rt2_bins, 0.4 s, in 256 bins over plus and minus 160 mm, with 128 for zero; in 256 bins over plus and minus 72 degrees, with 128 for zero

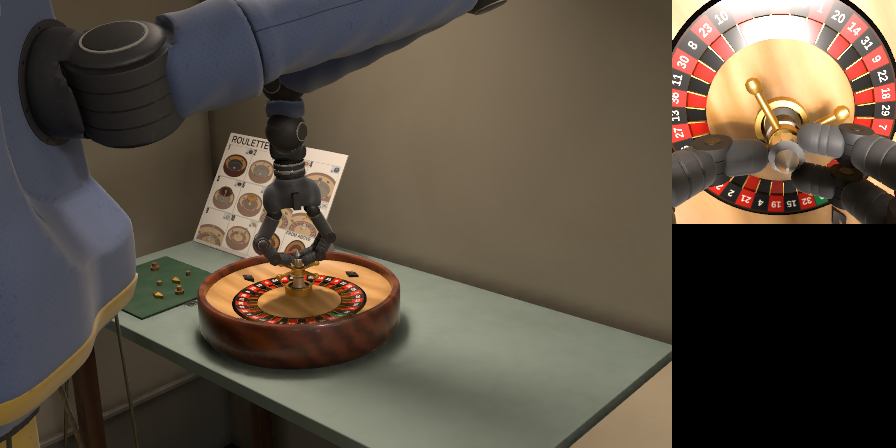R 593 -303 131, 2 -4 -100, 46 -89 4, 16, tips 0 -22 159, 15 18 160, -15 16 160. Base. Camera -903 -731 716, 93 22 -31, 22 -98 -3

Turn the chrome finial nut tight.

0 128 128 128 128 128 113 255 128 134 125 128 123 126 128 123 126 128 128 128
